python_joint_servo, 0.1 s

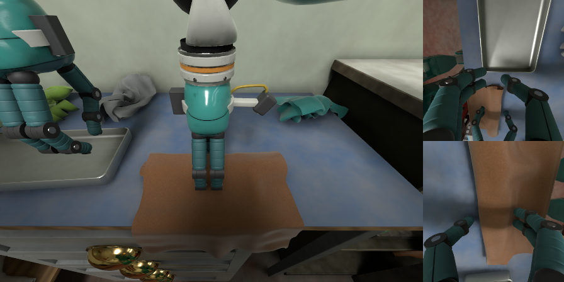R joints 79 29 -78 101 76 -84 -92, 363 5 839, -3 0 -100, -100 0 3, 69, tips 0 -44 145, 12 43 147, -12 42 147. L joints 66 61 -60 121 85 -92 -108, 355 185 908, -8 -1 -100, 100 0 -8, 25, tips 0 22 146, 12 -20 146, -12 -20 146. Torso joints 487. Base. Head 0 43. Camera 191 0 1049, 73 0 -68, 0 -100 0
right.servo_j([1.371, 0.498, -1.363, 1.762, 1.330, -1.471, -1.608])
right.gripper.move(0.069)
right.move_thumb(0.000, -0.044, 0.145)
right.move_index(0.012, 0.043, 0.147)
right.move_middle(-0.012, 0.042, 0.147)
left.servo_j([1.156, 1.061, -1.042, 2.106, 1.479, -1.614, -1.880])
left.gripper.move(0.025)
left.move_thumb(0.000, 0.022, 0.146)
left.move_index(0.012, -0.020, 0.146)
left.move_middle(-0.012, -0.020, 0.146)
torso.move(0.487)
base.move(0.000, 0.000, 0.000)
head.move(0.003, 0.749)

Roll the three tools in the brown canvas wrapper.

right.servo_j([1.370, 0.497, -1.363, 1.758, 1.333, -1.470, -1.612])
right.gripper.move(0.068)
right.move_thumb(0.000, -0.042, 0.145)
right.move_index(0.012, 0.041, 0.147)
right.move_middle(-0.012, 0.041, 0.147)
left.move_thumb(0.000, 0.021, 0.146)
left.move_middle(-0.012, -0.021, 0.147)
